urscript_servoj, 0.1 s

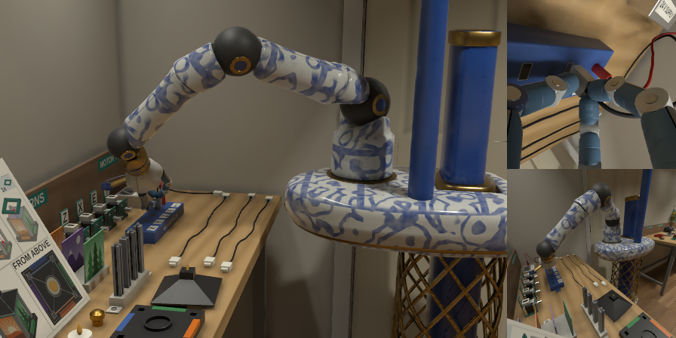R joints -41 64 -37 84 -14 55 121, 567 -23 71, 0 -73 -68, -5 -68 73, 8, tips 0 -21 147, 7 1 144, -9 2 144. Torso joints 583. Base. Camera 66 1374 510, 17 -95 -25, -98 -18 0
servoj([-0.7163, 1.1255, -0.6435, 1.4666, -0.2407, 0.9568, 2.1054])
rq_move(240)
set_thumb([0.000, -0.021, 0.147])
set_index([0.007, 0.001, 0.144])
set_middle([-0.009, 0.002, 0.144])
set_torso([0.583])
set_base([0.000, 0.000, 0.0000])

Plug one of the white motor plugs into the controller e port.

servoj([-0.7141, 1.1384, -0.6389, 1.4598, -0.2367, 0.9531, 2.1091])
rq_move(255)
set_index([-0.005, -0.002, 0.137])
set_middle([0.004, 0.000, 0.138])
set_base([0.000, 0.000, 0.0002])
